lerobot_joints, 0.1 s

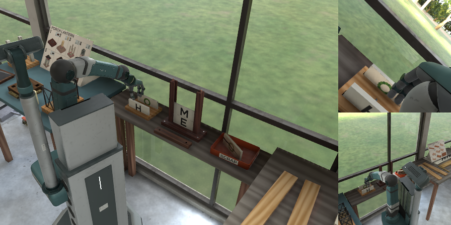R joints 78 -4 124 23 0, 167 -443 128, 0 -1 -100, 20 -98 1, 29, tips 15 25 124, 21 69 126, 4 69 125. Torso joints 413. Base. Camera -1059 421 1118, 60 -54 -59, -66 -75 3
{"j1.pos": 78.3, "j2.pos": -3.9, "j3.pos": 123.6, "j4.pos": 23.1, "j5.pos": -0.1, "grip.pos": 30, "thumb_x.pos": 15.2, "thumb_y.pos": 24.7, "thumb_z.pos": 124.0, "index_x.pos": 21.2, "index_y.pos": 68.6, "index_z.pos": 125.6, "middle_x.pos": 3.6, "middle_y.pos": 68.8, "middle_z.pos": 125.1, "t1.pos": 413.3, "forward.pos": 0.0, "left.pos": 0.0, "turn_left.pos": 0.0}

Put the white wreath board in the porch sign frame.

{"j1.pos": 78.3, "j2.pos": -3.7, "j3.pos": 123.4, "j4.pos": 23.1, "j5.pos": -0.1, "grip.pos": 30, "thumb_x.pos": 15.3, "thumb_y.pos": 24.7, "thumb_z.pos": 124.1, "index_x.pos": 21.2, "index_y.pos": 67.6, "index_z.pos": 125.6, "middle_x.pos": 3.6, "middle_y.pos": 68.7, "middle_z.pos": 125.2, "t1.pos": 413.3, "forward.pos": 0.2, "left.pos": 0.0, "turn_left.pos": 0.0}
